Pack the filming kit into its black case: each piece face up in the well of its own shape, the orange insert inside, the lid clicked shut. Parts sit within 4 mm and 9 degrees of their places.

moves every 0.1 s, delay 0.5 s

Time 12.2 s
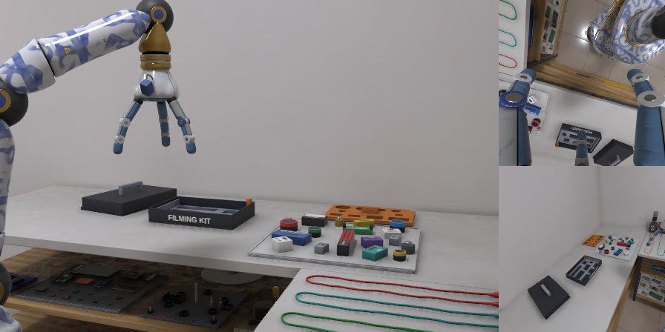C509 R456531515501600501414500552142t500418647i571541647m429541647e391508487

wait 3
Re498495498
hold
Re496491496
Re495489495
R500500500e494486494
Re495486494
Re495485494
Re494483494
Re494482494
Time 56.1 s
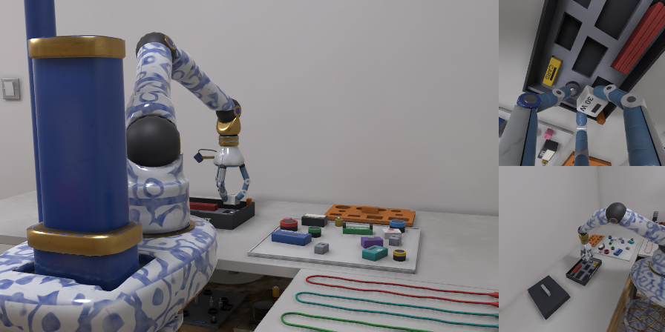C509 R486583640501600499538500593040t500473646i525514647m475514647e444483580

Rm508499498
hold
hold
R500502499504501498500
R500505499508501496500i492499498
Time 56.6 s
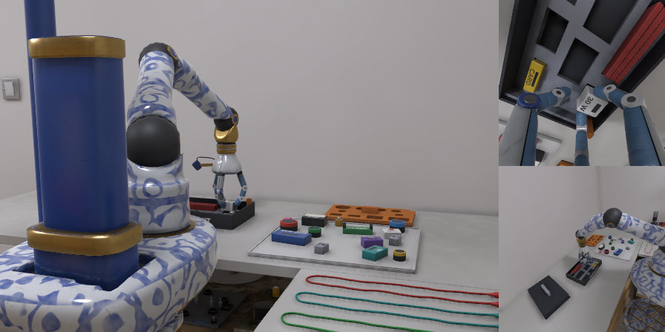C509 R484588643501600500534499594040t500473646i525514647m475514647e445487583

R499506499506500497500m509499498
R500505499i491499498
R501503500
hold
Ri491499497
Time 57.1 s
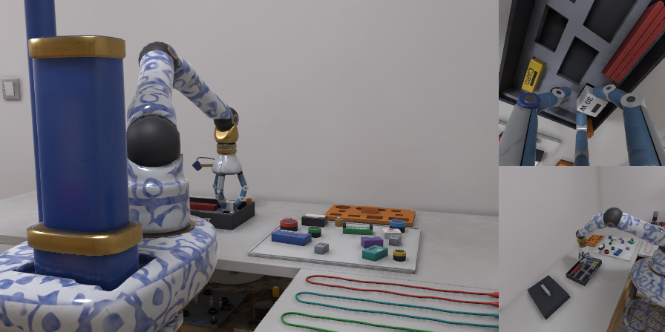C509 R485589643503600505535495593040t500473646i525514647m475514647e444485581

hold
Rm510499497
Ri491499497
hold
Ri490499497
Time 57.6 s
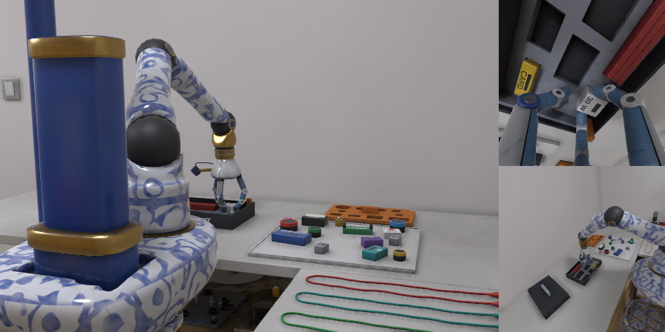C509 R485590643504600508535491593040t500473646i525514647m475514647e443485581

Rt500497500i493501497m507501497
R500501500
R500503500
R500503499i494501498m507500498
R500503499t500497500i496502498m504501498
Rt500495500i499503499m501503498
Ri500503499m500503499
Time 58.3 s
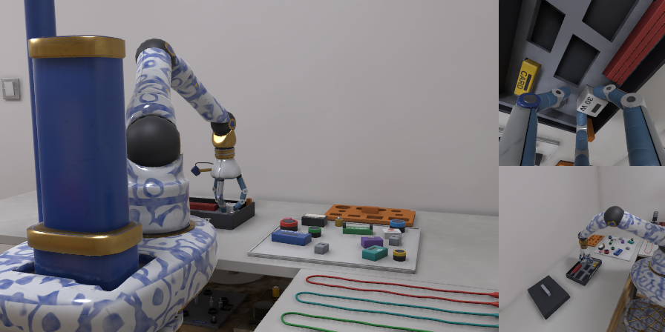C509 R485591643504600508535491593042t500470646i525515646m475515646e443485582

Ri501502500m499502499
Ri501502500m499501500
Ri502501500m498501500
Ri503500501m497500501
Ri503499501m497500501
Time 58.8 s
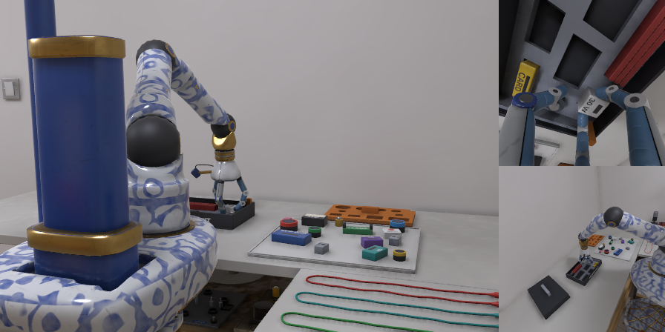C509 R485592643504600508535491593047t500466646i526517645m474517645e444486582

Ri503499501m497499501
R500498500
R500492500
R502484499
R514477491500499500500
R527474483499498500500t500497500i503501500m497502500
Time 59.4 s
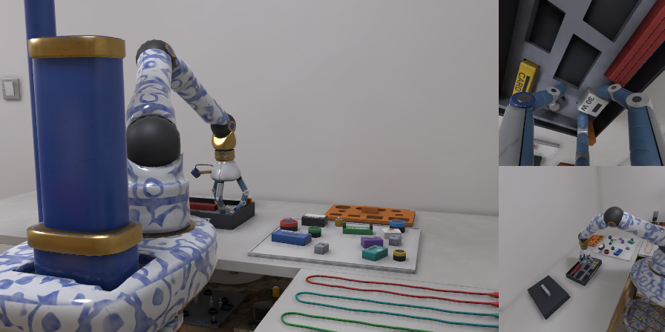C509 R485592643505600508535491593053t500465646i530518646m471518646e444485582

R537479476499498501500t500491500i508504500m492505500
R543486472499498501500t500486500i512507500m488507500e521489492
R544491471498498501500t500483500i515509500m485509500
R545493471498497500500t500485500i513508500m486508500
R545496471498497500500i509505500
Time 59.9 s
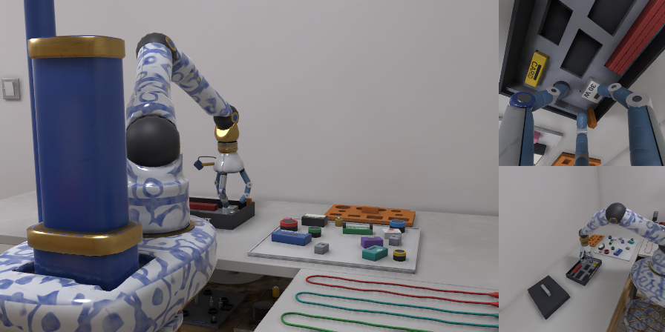C509 R489584641504600508534491594054t500465646i531518646m470518646e445482579

R545497470499498501500t500496500
R546498470499498501500
R546499470498498500500
R546500470498498500500e527506498
R546501471499498501500e528508498
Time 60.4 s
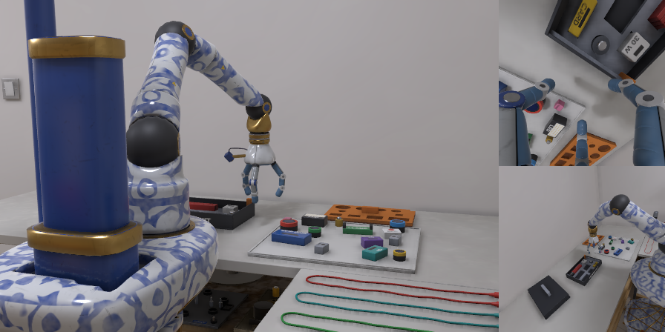C509 R515578624503600505529494595096t500443647i548528647m452528646e460475574

R546502470499498501500
R546504470499498500500
R545505471499497500500
R545507470
R544510471499498500500
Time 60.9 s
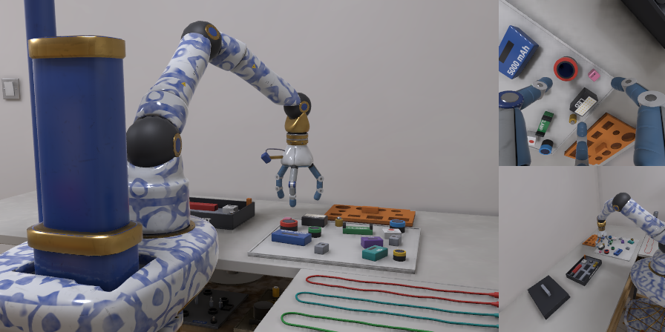C509 R540578608501600503525497597099t500442647i550529647m450529646e476477572

R539513474499498500500
R528515482
R516514489
R506508496
hold
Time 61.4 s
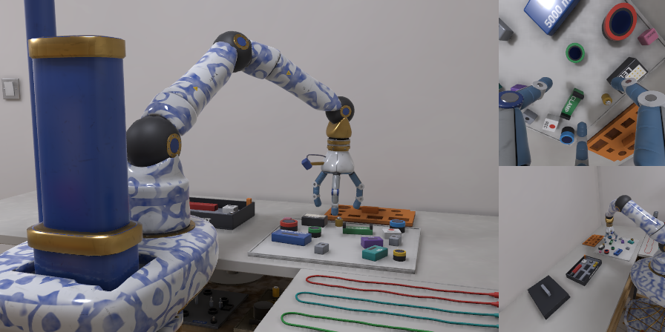C509 R564581592500600500521500598099t500442647i550529647m450529646e495484569

hold
hold
hold
R499506500500499500500
R499512500500498499500e500506505
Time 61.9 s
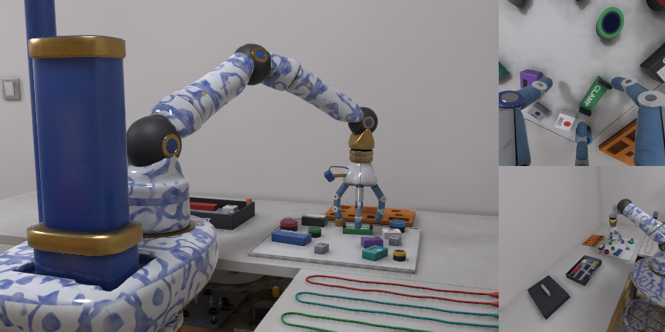C509 R573587587500600500520500598099t500442647i550529647m450529646e502489567

R500513500
R500510500
hold
hold
R500500500
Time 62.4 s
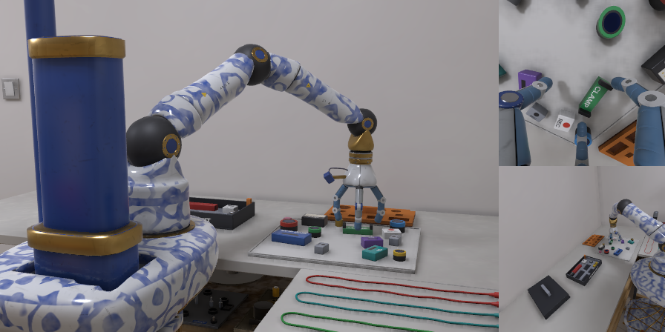C509 R573589587500600500519500598099t500442647i550529647m450529646e502491568

Rt500507500i496498500m505497500
hold
Ri496498500
Rt500501500i496498500m503498500
Ri497498500
Rt500501500m503498500
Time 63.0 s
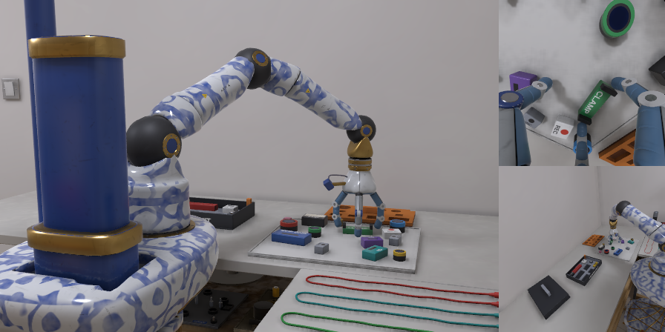C509 R573592587501600500518500598099t500442647i550529647m450529646e502492568

R499496500t500505500i493496500m508496500
R497489501
R488483504t500499500i498500500m502500500
R472481509500501501500t500497500
R459484514500502502500i498502500
R453487516501502503500i497501500
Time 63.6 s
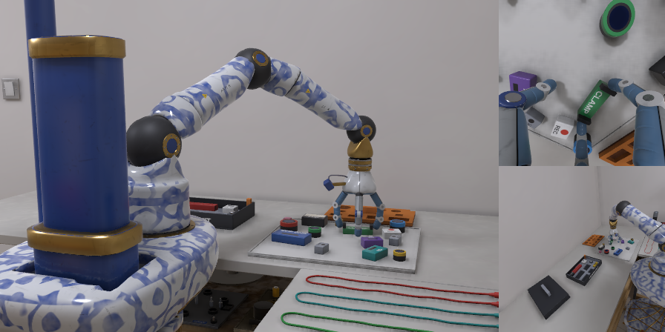C509 R573591587501600500518500598086t500450647i546525647m455525646e502492568

R451490516m503501501e467480504
R451492516500501503500i496500500
R450493517500502503500
R450494516500502503500m504500500
R450495516500502503500i496499500
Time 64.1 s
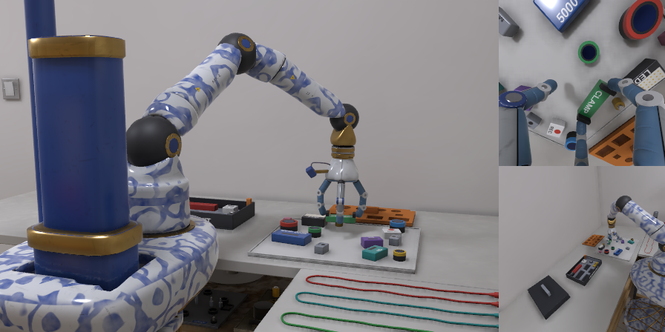C509 R556583592499600501521499598087t500450647i546526647m454525646e490480569

R451496517i495499499m505499499
R451497516500501502500e471490498
R451497516501502503500m505498499e473492498
R451498516501502503500i495499500e475493497
R450498516501502503500m506498500
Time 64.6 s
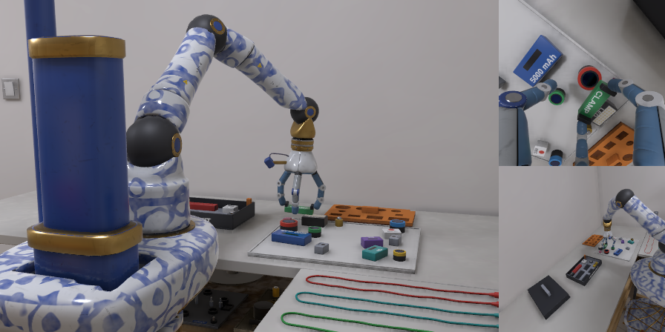C509 R529580601495600503524499597088t500449647i545526647m454527647e473471568

R449498517500502503500i494498500
R451499517500501503500
R451500516501501503500m506499500
R451501515501502502500m507499500
R451501516500502502500e477501499
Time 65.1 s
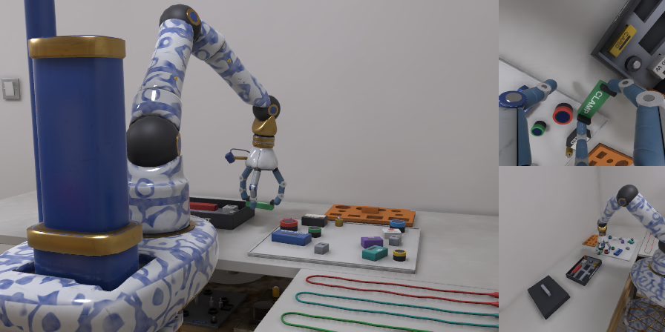C509 R502579609491600504527498596087t500449647i545526646m455526646e458466566

R451502517501502503500i493499500e478503501
R451504517501502503500
R452505515501502503500
R452507515m508499500
R453509515501501502500i492499500
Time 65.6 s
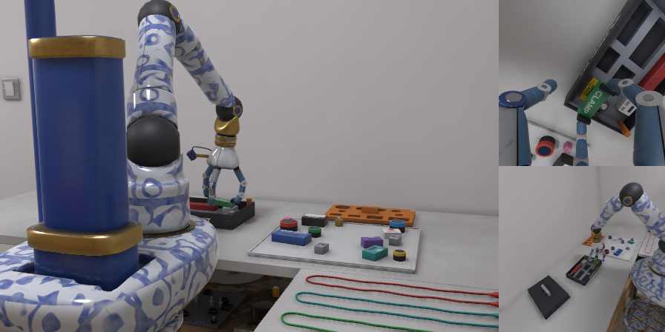C509 R475579618487599505531499595086t500449647i545525646m455525647e447465564

R463511513501501502500m508499499
R478512508501501502500
R489509503
R496504500i491498500
Rm508499500
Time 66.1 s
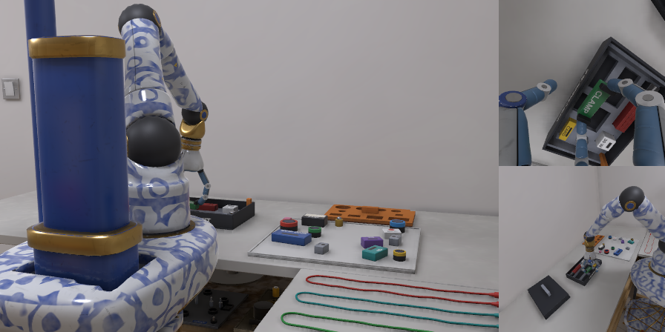C509 R448582627484598507534499594086t500449647i545525647m455525647e436468565

hold
Ri491499499m509499500
hold
Ri491499499
hold
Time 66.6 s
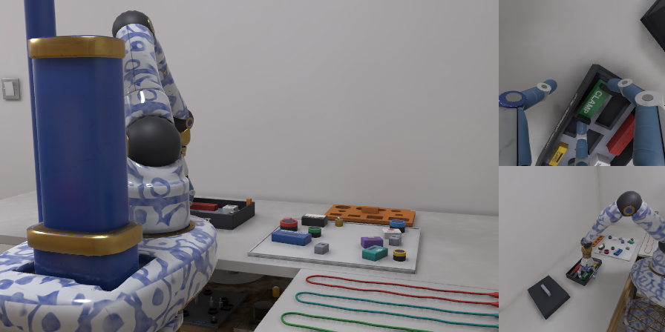C509 R442586629482598508535499594086t500449647i545525647m455525646e434470567

Rm510498499
Ri491499499
Rm511498499
R500501502
R501503505501501500500i490499499
R501504505
R501505502
R501505500
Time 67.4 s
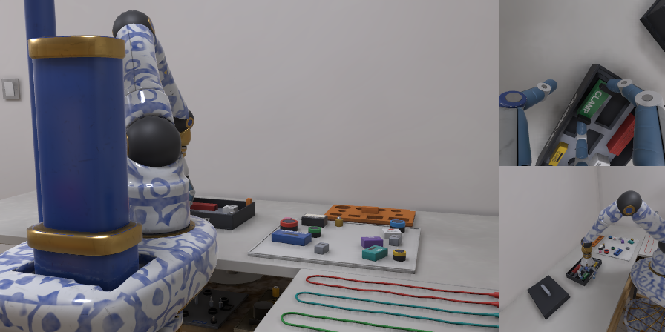C509 R442586629482598508535499594086t500449647i545525647m455525646e434470567

R501504499m511498499
R501504499i489499499
R501504500
R500503500m512498500
R500501500
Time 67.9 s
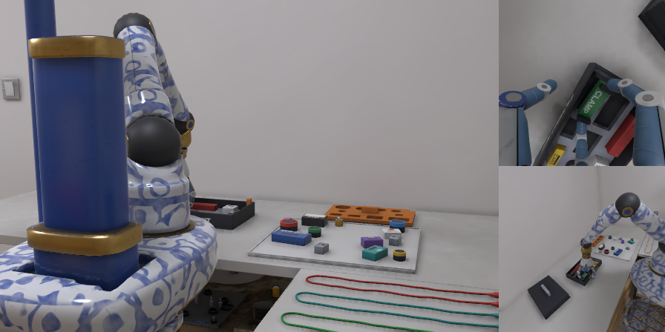C509 R442588630482598509535498594086t500449647i545525646m455525646e434472569

hold
hold
hold
Rm512498499
Ri488499500
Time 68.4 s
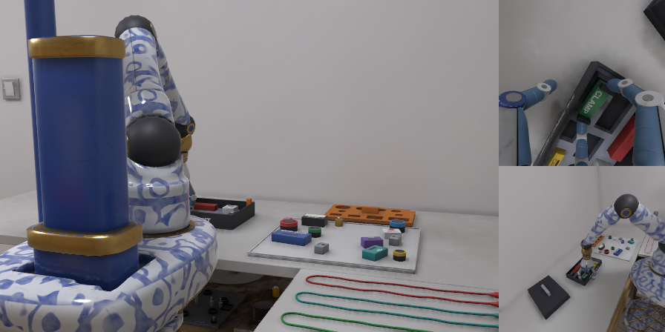C509 R442590630482598509535498594086t500449647i545525646m455525647e435473570

hold
Ri488499499
Rt500496500i492501500m509501499
Rt500494500i494502500m507502499
Rt500495500m506502499
Ri495502499m505502499
hold
Ri496501499m504501500
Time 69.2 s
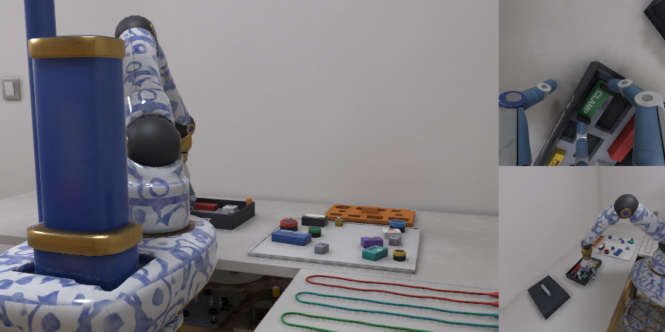C509 R443590630482598509535498594086t500449647i545526647m455525647e435473570

Rm503501500
Ri497500500
Ri498500500m502501500
Ri498499500m501501500
Ri499499500
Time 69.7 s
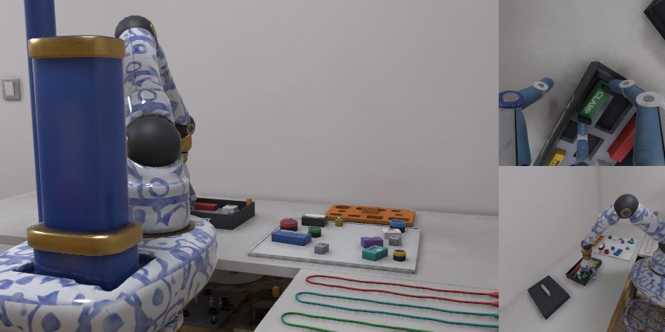C509 R442590630482598509535498594092t500444647i545529646m455528646e435472570

Rm500501501
Ri499499501
Ri500499501m500500501
Rm499500500
Rt500498500i502500500m498501500
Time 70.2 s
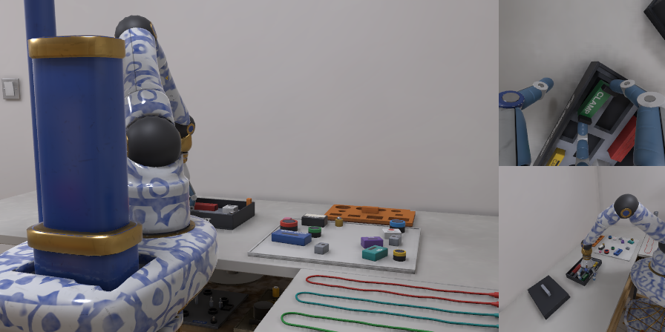C509 R443590630482598509535498594093t500444647i546529646m455528646e435472570

Ri502501500m497500500
Ri503501500
hold
Rm499500499
Ri501500499
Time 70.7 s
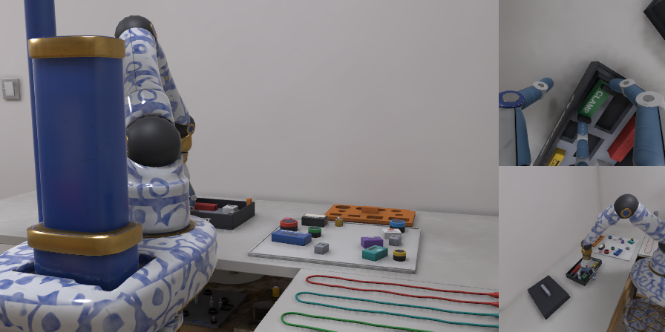C509 R443590630482598509535498594094t500444647i547528647m453529647e435472570

hold
R500498500e496500499
R502491500
R508485499
R524481496500497498500
R539481494500494497500t500497500i503502500m497502500
R547485494500493497500t500496500i504503500m496502500
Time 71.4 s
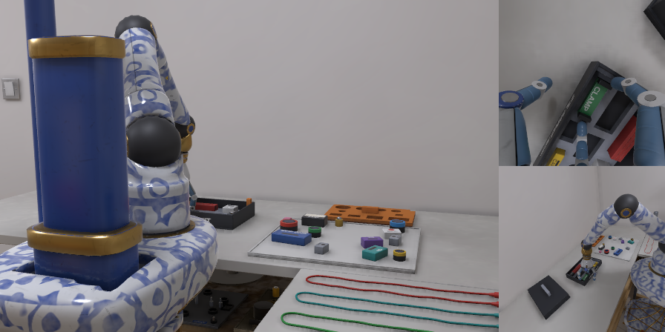C509 R443590630482598509535498594099t500442647i550528646m451529646e434473569

R550489493499493497500t500505500i496498500m504497500
R551492493499493497500t500512500i489494500m511494500e519501504
R552494493499493497500t500514500e519503505
R552496493499493497500i489494500m511494500e521504506
R552496493500493497500i489494500m510494500e522504506
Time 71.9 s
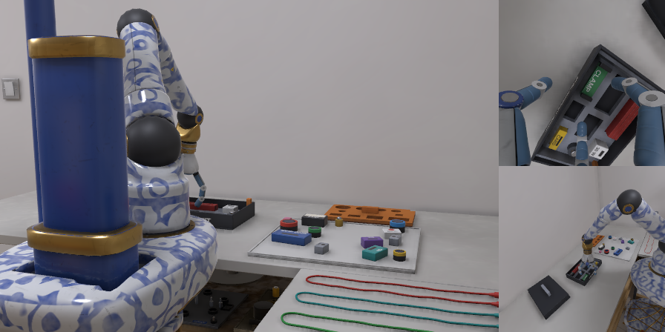C509 R455582629484598508530497595102t500441647i551529646m449530646e440468567

R553497493500493497500t500502500i491494500m509494500
R553499493499493496500t500507500i496497500m504497500
R552500493499492496500t500505500i497498500m503498500
R551501493500492497500t500505500
R552502493500493497500t500501500
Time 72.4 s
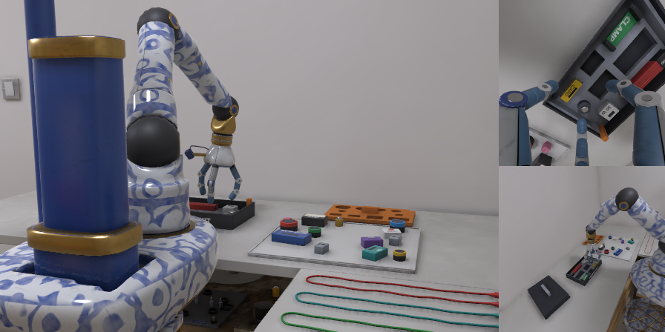C509 R480579625488599505518497598079t500453647i542524646m459524646e449469568

R552503493499493497500t500505499i494497499m506497499
R551505493499493497500t500503500i499500500m501500500e526516507
R551507493500493497500t500504499i496498499m504498499e526518506
R549510493500493497500t500501500i502501500m498501500
R542513494500494497500
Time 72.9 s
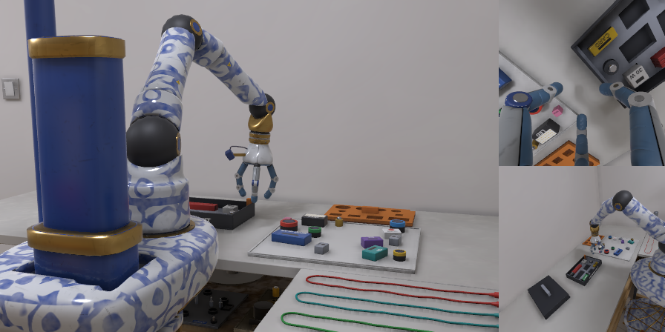C509 R509578622493600503503497600062t500459647i533519646m467519647e463473572

R528514496
R514512498500499498500
R505507499
hold
hold
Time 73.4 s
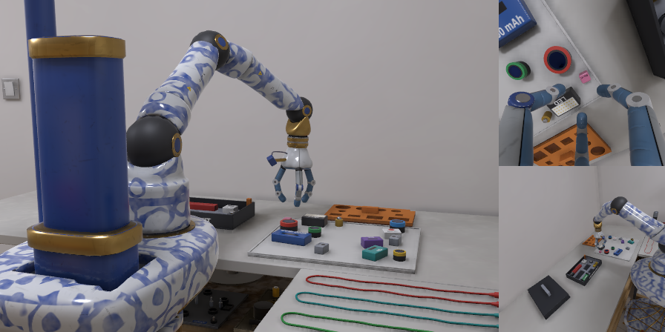C509 R536581618498600500490499599054t500464646i530517646m470517646e479482576

R500499500500500500500
hold
hold
R501507501
R501513502500499499500
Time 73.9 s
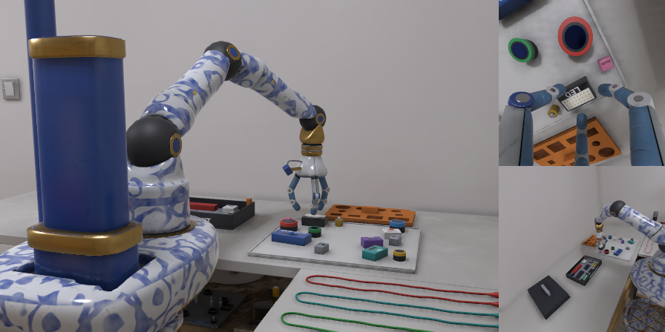C509 R545586617500600500486500599057t500463646i532518646m468518646e484487577

R501514501
R500511500
R500506500
hold
hold
Rt500504500i497498500m503498500
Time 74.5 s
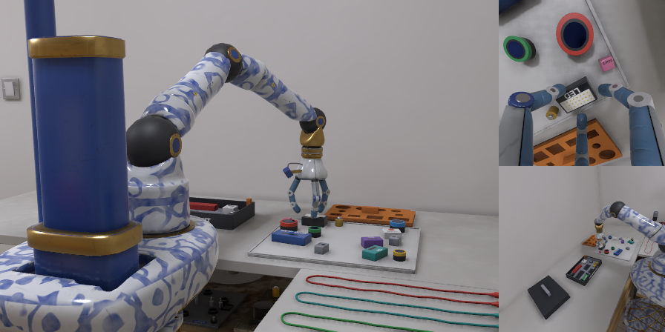C509 R545590617501600500485500599057t500463646i532518646m468518646e485489578

hold
Rt500504500
Rt500504500i497498500m503498500
Rt500504501i497498501m503498501
Rt500499500m500500501
Rt500499500i496498500m499501500
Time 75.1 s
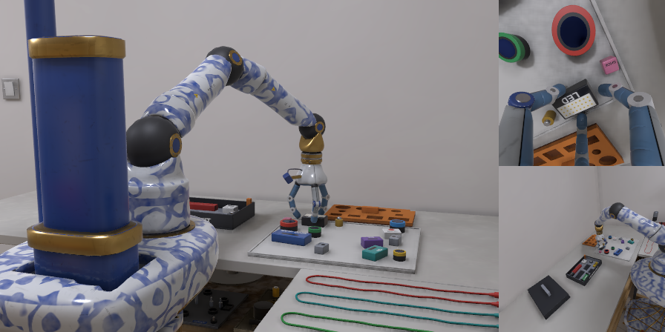C509 R545592618501600500485500599054t500465646i531518646m469518646e485490578

Ri495498500
Ri495497500
hold
Ri495497500
Ri495497500
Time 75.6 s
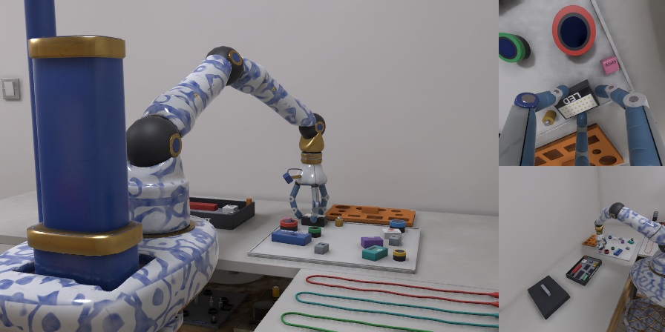C509 R545592617501600500485500599048t500468647i527515647m472517647e485490578

Ri495497500
Ri495497500
Ri495497500
Ri495497500
Ri495497499
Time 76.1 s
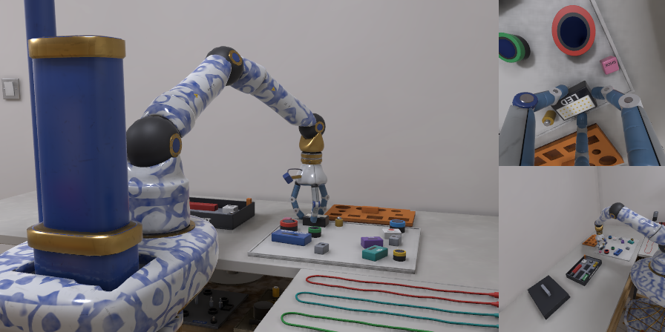C509 R545592617501600500485500599044t500467647i521512647m471517646e485490578

Ri494497499
Ri495497500
Ri495497500
Ri495497500
Ri495497499
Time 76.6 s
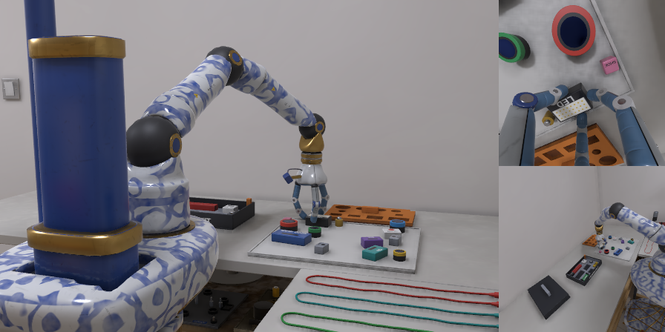C509 R545592617501600500485500599039t500467647i514508647m471517646e485490578

Rt500503499i497498498m502498499
Rt500505499i496498497m505497499
R500496500
R499488500
R491479503t500504499i497498498m505497499
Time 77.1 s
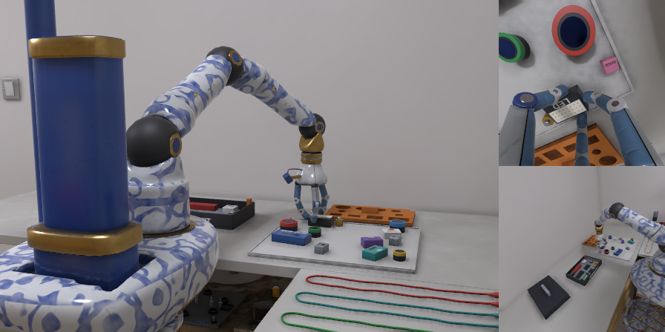C509 R545592617501600500485500599034t500467647i507504647m471517646e485490578

R477472508i497498498m505496498
R463474512e470479498
R455480514t500505498i496498498m506495498e466482499
R451486515t500506498m507495498e466485499
R449491516499499500500i495498498
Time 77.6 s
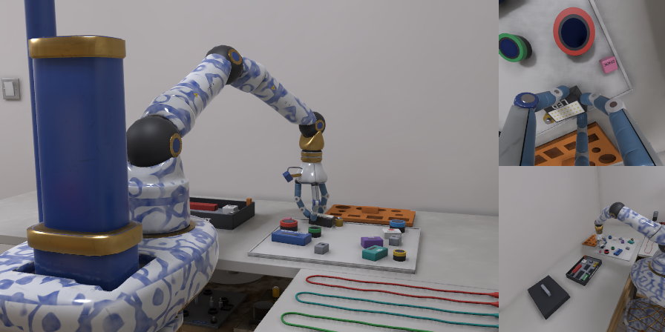C509 R545589618501600500485500599029t500469646i505503645m472517646e484487577

R449495516
R449498516
R448500516
R450502516
R450505516500499500500e472501502
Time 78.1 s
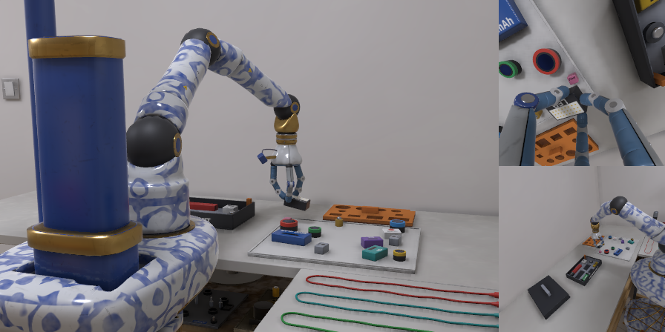C509 R525578624501600501486500599028t500470646i504502645m473516646e470479576

R450508516e472504503
R450511516e474506503
R454515514e477509504
R463517511
R478516507
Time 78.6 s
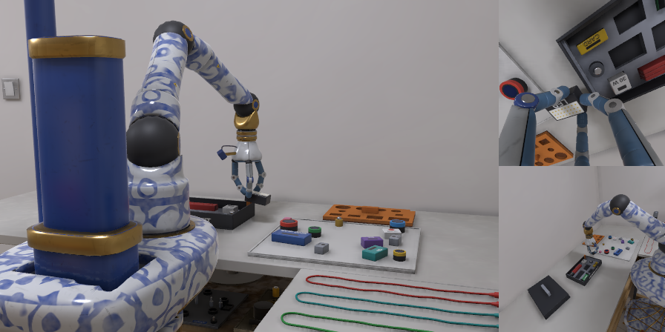C509 R495578633501600500485500599028t500470646i504502645m473516646e451475575

R490512503
R497505501
Ri497498498m507494497
hold
hold
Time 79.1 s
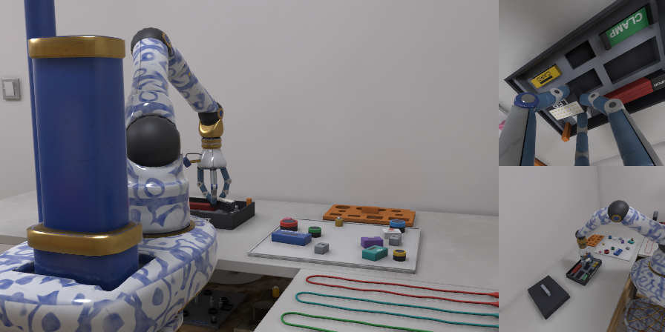C509 R471585640501600500484500599028t500470646i504502645m473516646e440480578

hold
hold
hold
R495500501500500498500
R490500503499499496500
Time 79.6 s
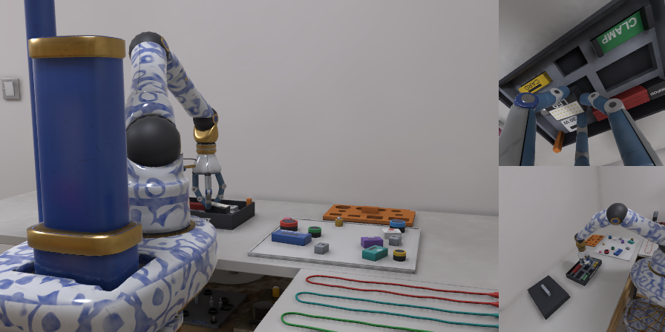C509 R470588641501600500484500599028t500470646i504502645m473516646e440481578

R487500504498499495500
R489500503498500495500
R493500502
hold
hold
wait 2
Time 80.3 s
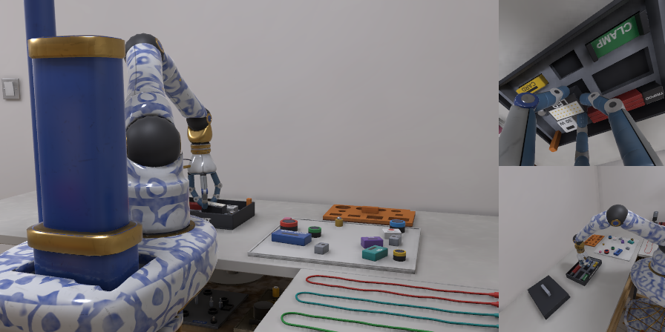C509 R466588642506600499483502599028t500470646i504502645m473516646e435483578

hold
hold
R501500499
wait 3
R499502500500500499500
R499504501499500499500
R499505500
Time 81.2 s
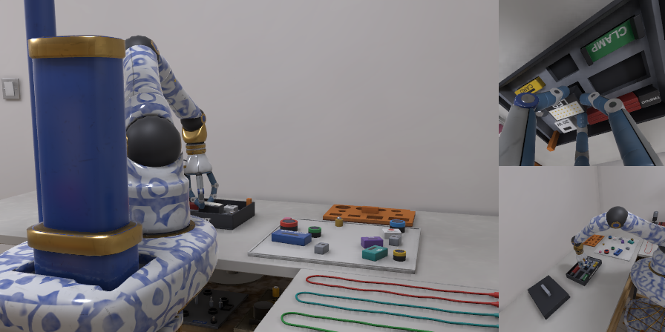C509 R465588642508600498483503599028t500470646i504502645m473516646e434483578

R501504500
R501503499
R501504499
hold
hold
hold
